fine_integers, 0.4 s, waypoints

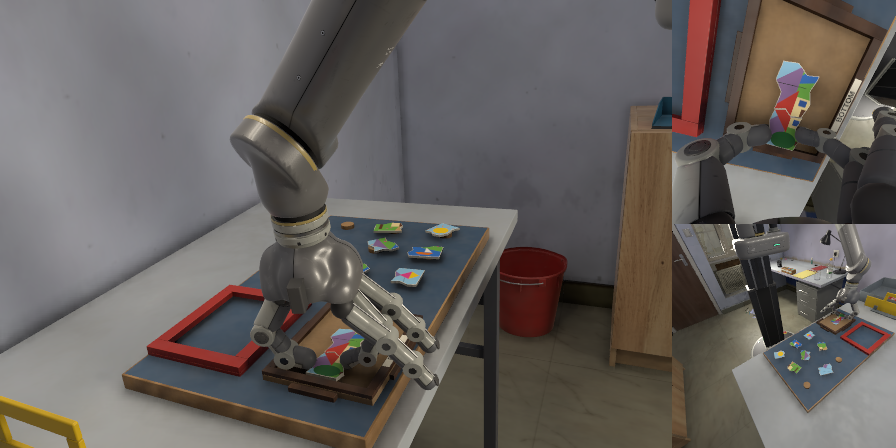R 428 361 797, 1 -11 -99, -88 -48 4, 28, tips 0 -28 158, 30 116 163, 0 24 160, -30 116 164. Base. Camera 37 768 1182, 62 -70 -35, -77 -63 -9
42776,36148,79696,26207,-15547,1051,2813,0,-2766,15801,3034,11644,16348,0,2377,15981,-3034,11624,16368,0,0,0

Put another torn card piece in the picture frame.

42778,36009,79576,26208,-15540,1048,2500,0,-2634,15760,3034,11656,16336,0,2228,15968,-3034,11549,16397,-7,0,2
